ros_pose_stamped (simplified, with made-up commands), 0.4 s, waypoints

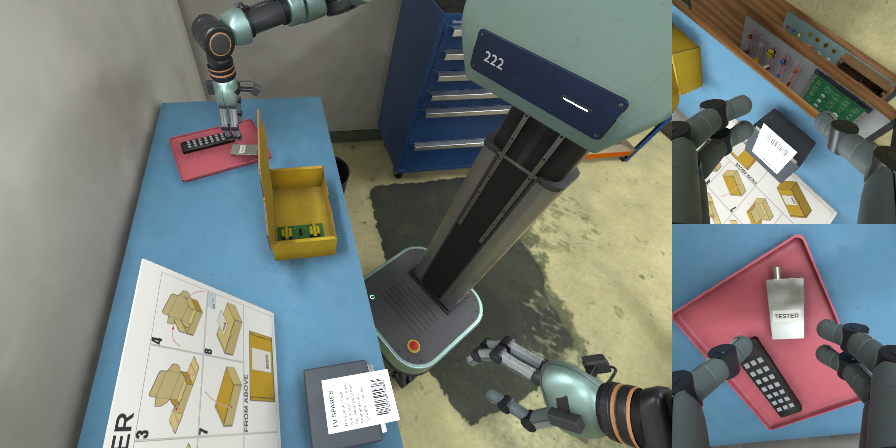R 387 -554 93, -4 -1 -100, 58 81 -3, 51, tips 0 -35 145, 12 34 146, -12 34 146. L 371 247 152, 14 -57 -81, 10 82 -56, 50, tips 0 34 146, 12 -33 146, -12 -33 147. Base. Camera 638 169 662, -39 -44 -81, -80 60 6
right_pose: {position: {x: 0.3872, y: -0.5539, z: 0.0932}, orientation: {x: -0.307, y: -0.952, z: 0.011, w: 0.016}}
right_gripper: {position: 0.0514}
right_thumb: {thumb_x: 0.0000, thumb_y: -0.0346, thumb_z: 0.1450}
right_index: {index_x: 0.0115, index_y: 0.0339, index_z: 0.1462}
right_middle: {middle_x: -0.0115, middle_y: 0.0340, middle_z: 0.1463}
left_pose: {position: {x: 0.3708, y: 0.2466, z: 0.1518}, orientation: {x: 0.029, y: 0.951, z: -0.296, w: 0.082}}
left_gripper: {position: 0.0501}
left_thumb: {thumb_x: 0.0000, thumb_y: 0.0341, thumb_z: 0.1456}
left_index: {index_x: 0.0115, index_y: -0.0333, index_z: 0.1463}
left_middle: {middle_x: -0.0115, middle_y: -0.0330, middle_z: 0.1467}
base: {forward: 0.0000, left: 0.0000, turn_left: 0.000}

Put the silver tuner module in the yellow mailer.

right_pose: {position: {x: 0.3940, y: -0.5563, z: 0.0747}, orientation: {x: -0.306, y: -0.952, z: 0.001, w: -0.001}}
right_gripper: {position: 0.0519}
right_thumb: {thumb_x: 0.0000, thumb_y: -0.0348, thumb_z: 0.1451}
right_index: {index_x: 0.0115, index_y: 0.0342, index_z: 0.1462}
right_middle: {middle_x: -0.0115, middle_y: 0.0343, middle_z: 0.1464}
left_pose: {position: {x: 0.3708, y: 0.2465, z: 0.1519}, orientation: {x: 0.029, y: 0.951, z: -0.296, w: 0.082}}
left_gripper: {position: 0.0503}
left_thumb: {thumb_x: 0.0000, thumb_y: 0.0342, thumb_z: 0.1455}
left_index: {index_x: 0.0115, index_y: -0.0334, index_z: 0.1462}
left_middle: {middle_x: -0.0115, middle_y: -0.0334, middle_z: 0.1466}
